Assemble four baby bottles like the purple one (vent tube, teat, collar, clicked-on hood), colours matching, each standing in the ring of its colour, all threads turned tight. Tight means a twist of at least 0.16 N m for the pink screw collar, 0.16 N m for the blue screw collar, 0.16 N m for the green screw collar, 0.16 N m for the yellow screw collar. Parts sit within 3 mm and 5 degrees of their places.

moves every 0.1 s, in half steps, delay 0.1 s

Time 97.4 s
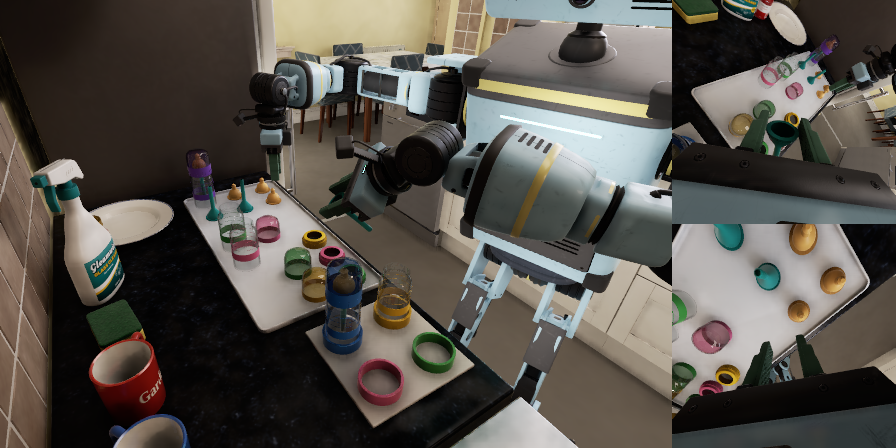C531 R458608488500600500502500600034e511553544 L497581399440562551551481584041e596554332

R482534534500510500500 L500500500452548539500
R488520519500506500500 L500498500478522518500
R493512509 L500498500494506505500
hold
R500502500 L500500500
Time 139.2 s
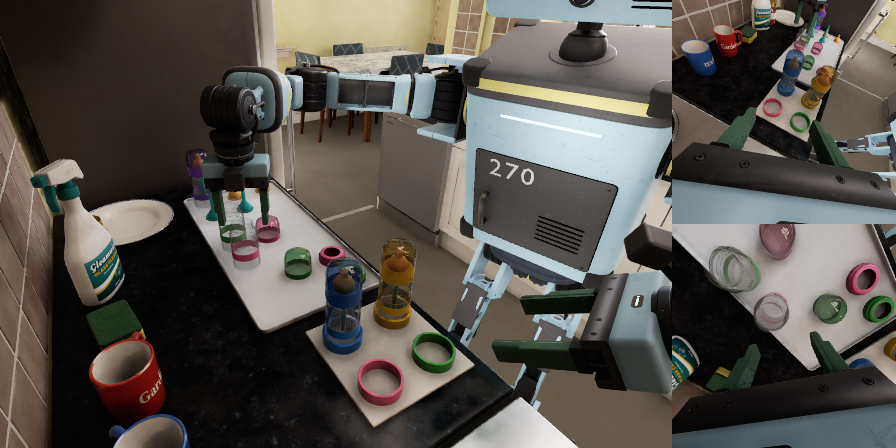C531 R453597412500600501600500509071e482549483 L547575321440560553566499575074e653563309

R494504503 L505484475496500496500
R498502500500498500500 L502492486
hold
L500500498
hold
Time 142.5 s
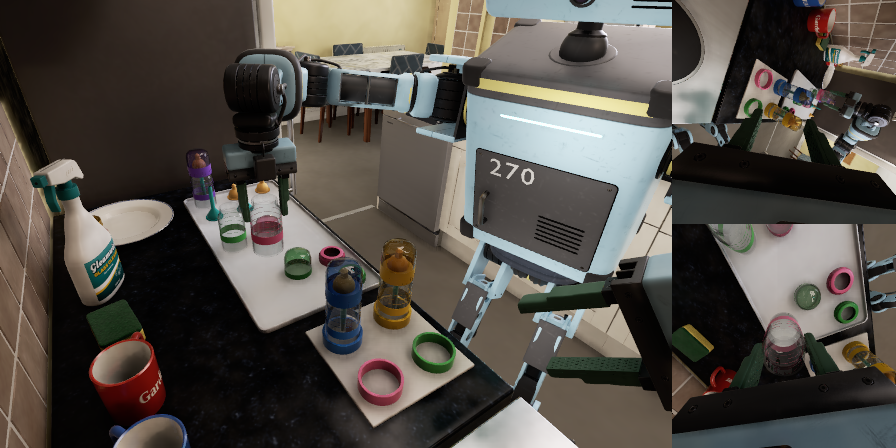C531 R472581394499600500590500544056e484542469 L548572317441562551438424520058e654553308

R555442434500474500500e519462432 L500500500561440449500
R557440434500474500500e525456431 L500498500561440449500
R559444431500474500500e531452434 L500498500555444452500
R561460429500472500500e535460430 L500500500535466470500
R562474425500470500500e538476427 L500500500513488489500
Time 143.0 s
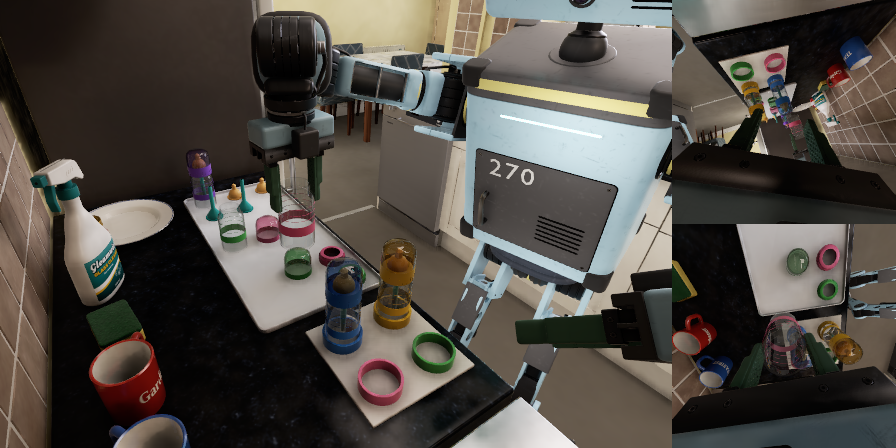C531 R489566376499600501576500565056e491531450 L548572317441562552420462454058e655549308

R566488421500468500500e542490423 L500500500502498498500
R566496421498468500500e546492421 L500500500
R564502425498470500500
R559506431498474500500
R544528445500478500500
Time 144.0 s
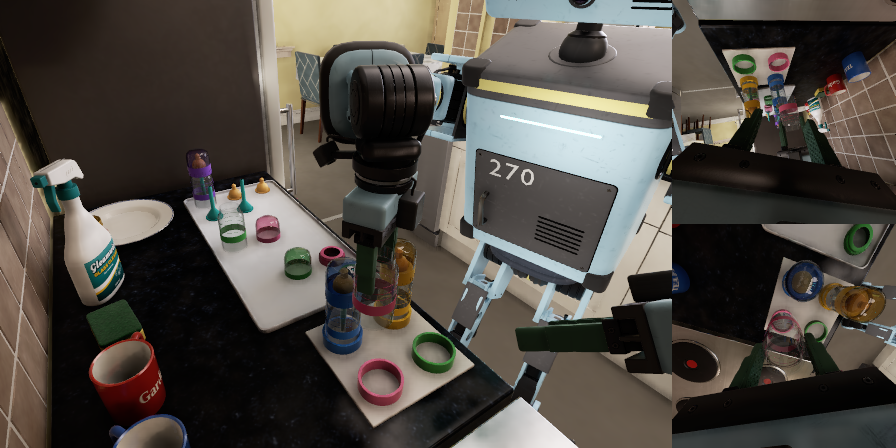C531 R512583347499600501544499590056e507539422 L548572317441562551420463453058e655549308

R516580482498494500500
R509564489500496500500 L500500500
R504544496
R502524498
R502510500
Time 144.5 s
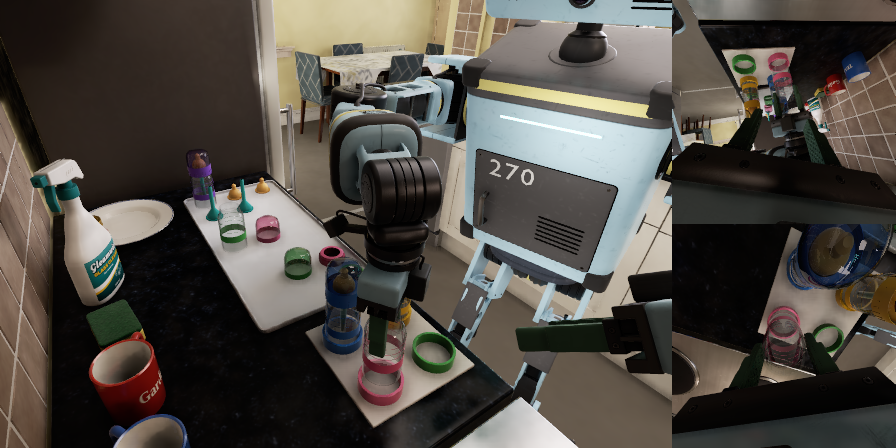C531 R515601343499600501540500591056e509548420 L548572317441562551420463453058e655549308

R502504500
hold
R498500500
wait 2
R500500500
R500504500
R500508500
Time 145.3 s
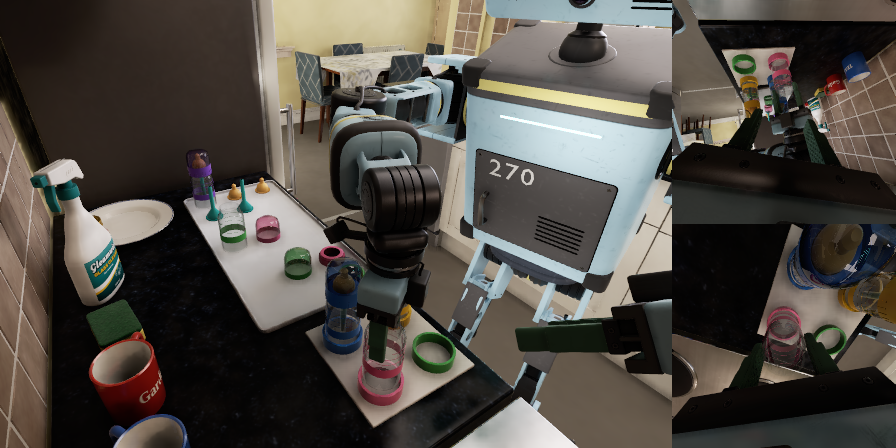C531 R515602343499600501541500591056e508548420 L548572317441562551420463453058e655549308

R500510500
R500510500
R500512500
R500512500
R500512500
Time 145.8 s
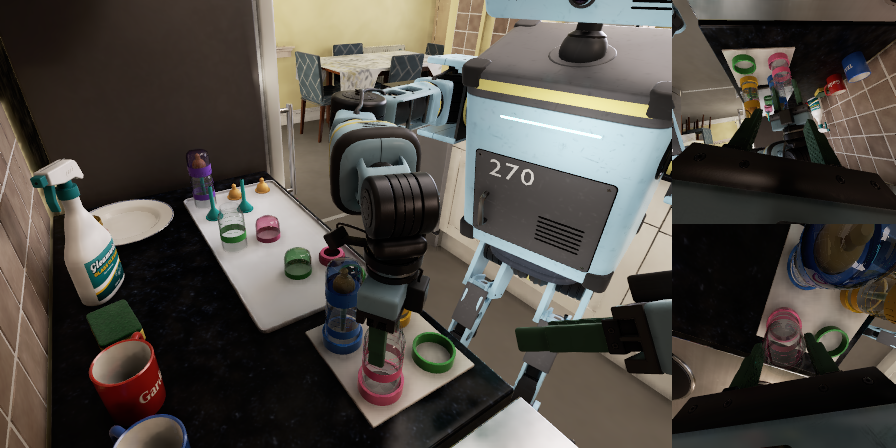C531 R515604343499600501541500591056e508550420 L548572317441562551420463453058e655549308

R500510500
R500510500
R500512500
R500510500
R500508500
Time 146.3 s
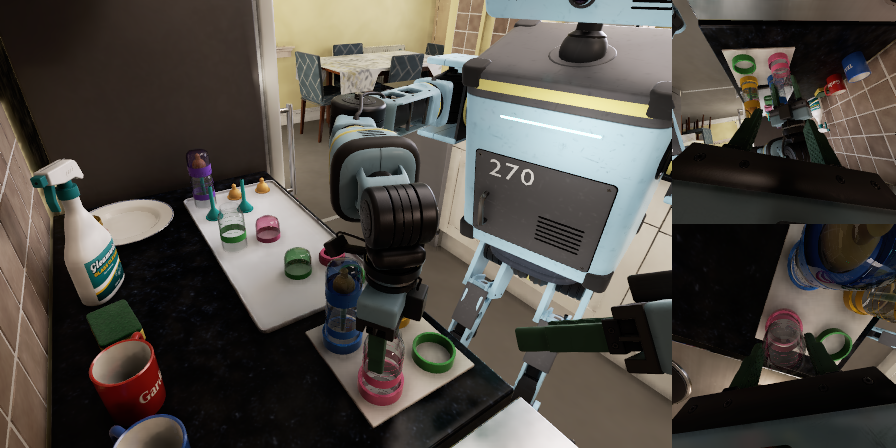C531 R515608343499600501540499591056e508551420 L548572317441562551420463453058e655549308

hold
hold
R500504500500498500514
hold
hold
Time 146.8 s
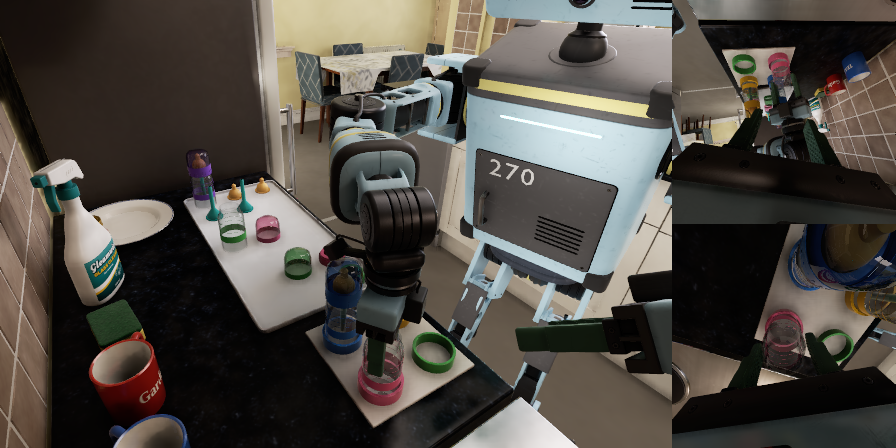C531 R515609343499600501540500592070e508552420 L548572317441562551420463452058e655549308

hold
R500498500
R500488500
R500474500
R500448502
R497426506
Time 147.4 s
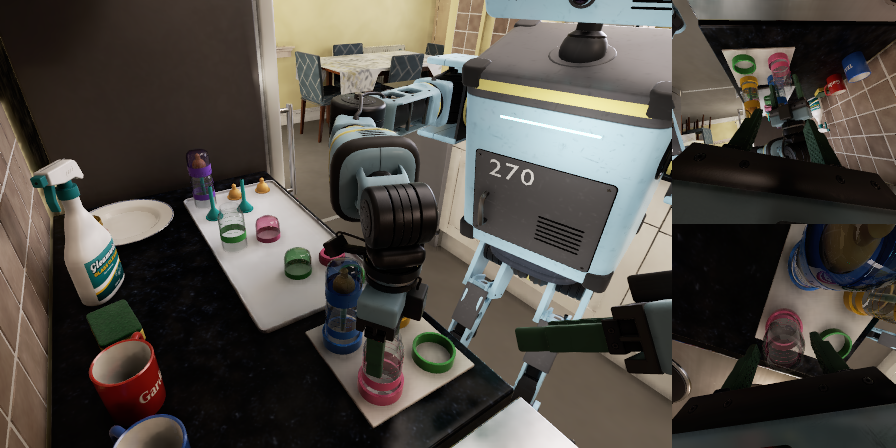C531 R515605343499600501540500592070e508549420 L548572317441562551420463453058e655549308

R487416526
R475418545
R464432562
R459450571 L498500502
R452472582 L495500511
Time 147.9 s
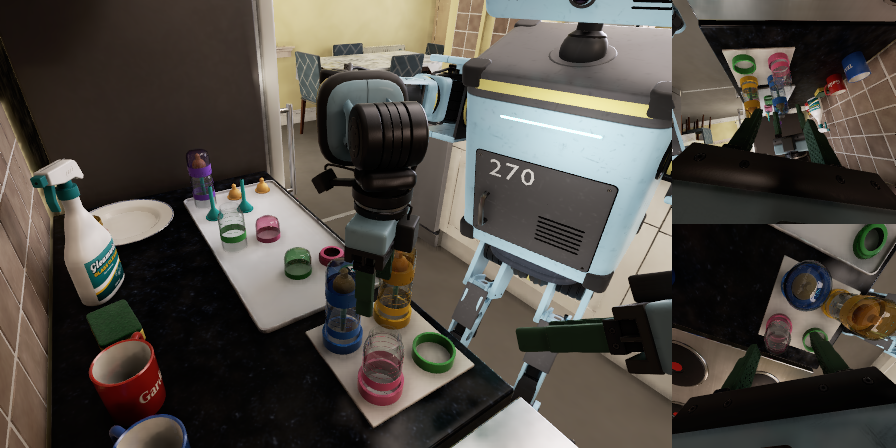C531 R509584354499600500540500592070e499539432 L548572317441562551420463453058e655549308

R449490590500498500464 L488498521
R446500596e450498596 L476496543
R444502597 L463496564
R446506596 L456496581
R448510594 L451494590
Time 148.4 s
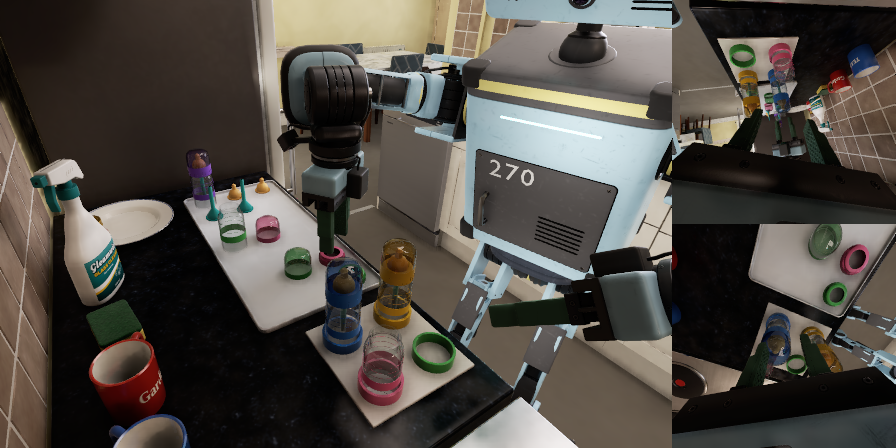C531 R495582379499600500539500592034e486539458 L542572328441562551420463453058e650548308

R446514594502498500500 L450494594
R446516594 L448492594
R446518594 L448492594
R448518594e498510595 L450494594e439470517
R448518594 L450494594
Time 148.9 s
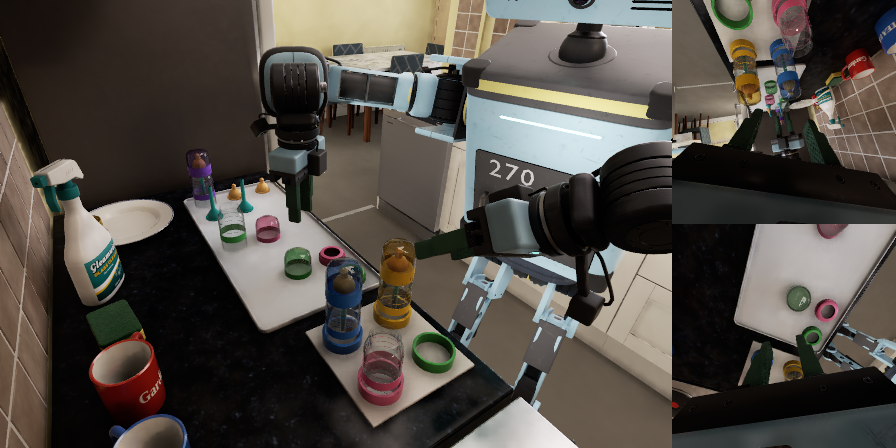C531 R479587408499600501538500592034e483543484 L526570356441562551420463453058e634542311

R448516594500498500500 L450492592
R446518596 L448494594
R446516594 L448492594
R448516594 L450494592
R448516594 L453494588
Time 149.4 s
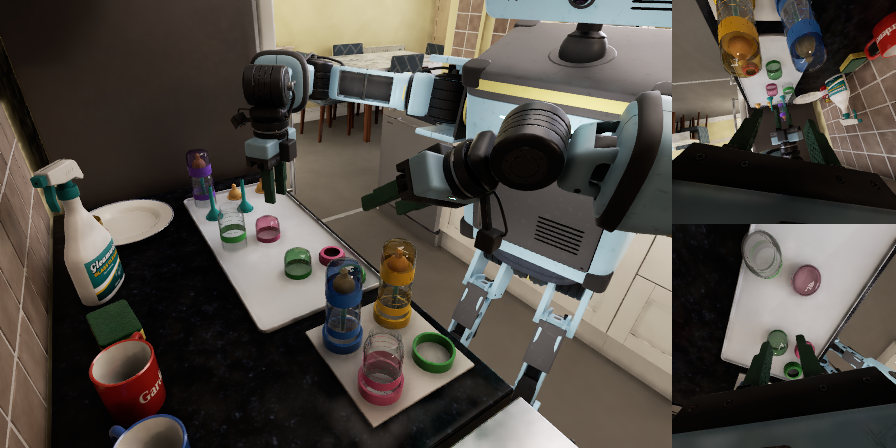C531 R466591432500600500537500593034e487548508 L514568380440562551420462453058e615533320

R446516594 L460496577
R446516594500498502500 L466494562
R448516594 L478496541
R448516594 L486498524
R448516592 L493500511
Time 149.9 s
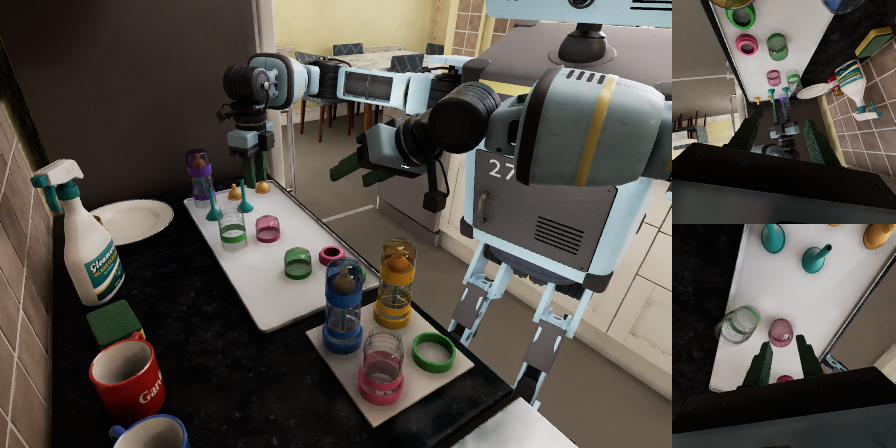C531 R451596458500600500536500593034e494551524 L504567396440562551421462452058e603529329

R449516590
R456516577
R464516562502498500500
R476512541
R486510524
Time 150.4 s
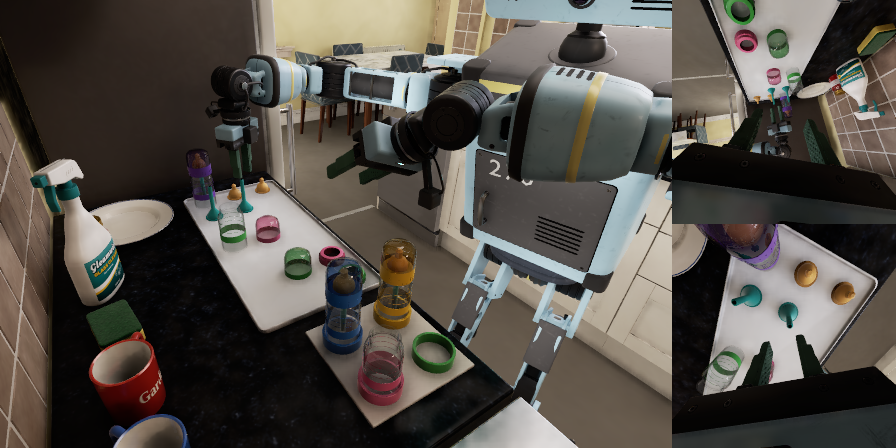C531 R439600479500600501535499594034e498552529 L504567397440562550421462452058e603529330

R495506511
R498504504
hold
hold
hold
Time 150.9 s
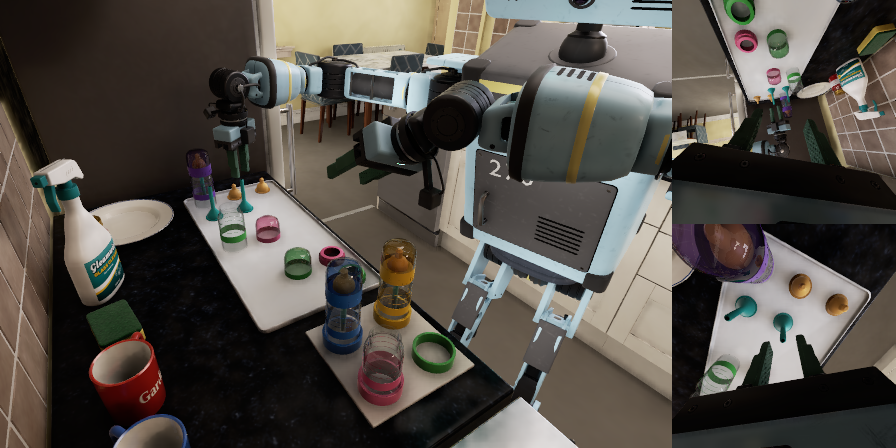C531 R438601481500600501535499594034e498552530 L504567397440562551421462452058e603529330

R502514498
R502528496
R502540498
R502542498
R500534500
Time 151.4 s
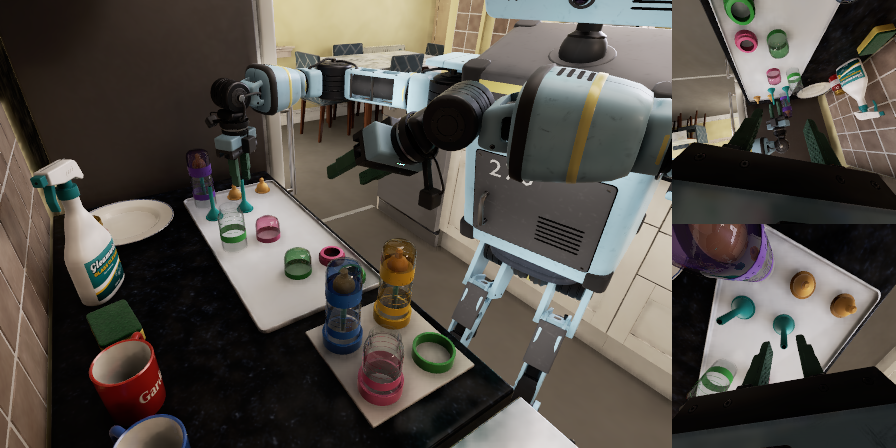C531 R438609481500600501535499594034e498553530 L504567397440562551421462452058e603529330

R500520500
R500510500
hold
hold
R500500500498500498474
hold
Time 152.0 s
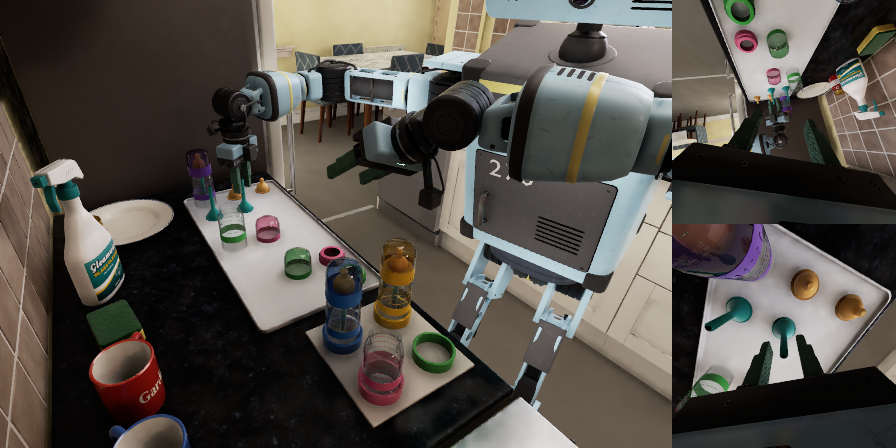C531 R438612481501600500535499594030e498553530 L504567397440562551421462452058e603529330

hold
hold
hold
hold
R500498500500500500497
hold
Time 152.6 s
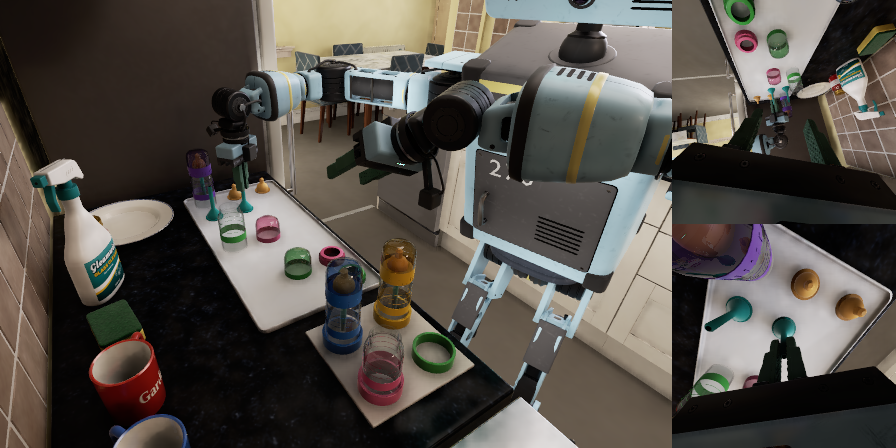C531 R438612481501600500535500594009e498553530 L504567397440562551421462452058e603529330

R500500500
hold
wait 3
R500488500
R502474498
R511458487502496502500
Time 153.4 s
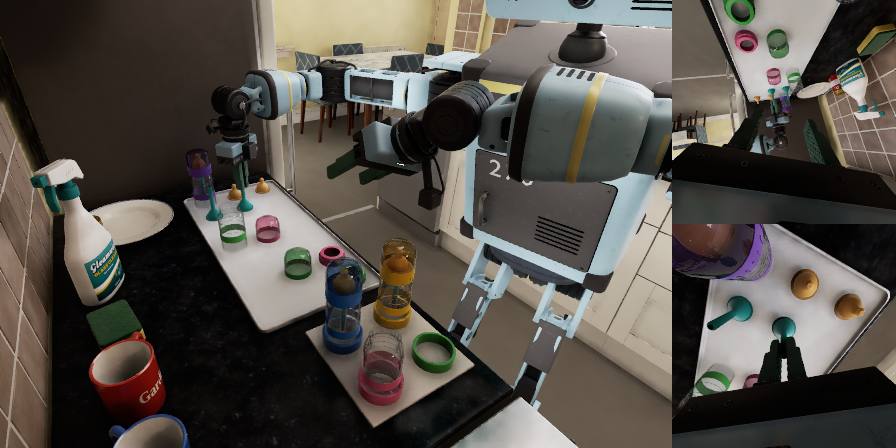C531 R439608481501600500535500594009e498553530 L504567397440562551421462452058e603529330

R521450474502488502500
R539452454500478500500
R555456436500472500500
R563458427500468500500
R563460427498466498500
